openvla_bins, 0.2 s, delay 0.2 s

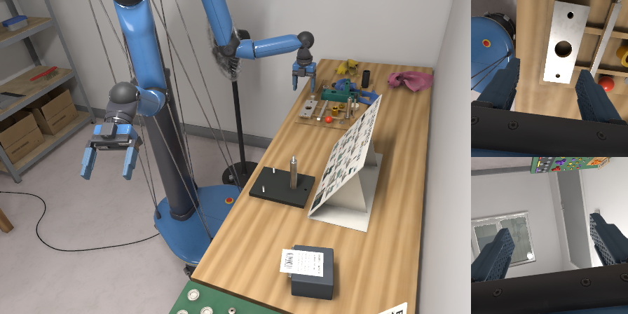R -305 39 860, -6 90 -44, 99 -1 -15, 94. L 312 -314 1661, 9 78 62, 90 21 -39, 70. Base. Camera 1717, -10 -78 -61

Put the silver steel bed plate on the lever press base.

128 128 128 128 128 128 255 128 128 128 128 128 128 190 140 123 131
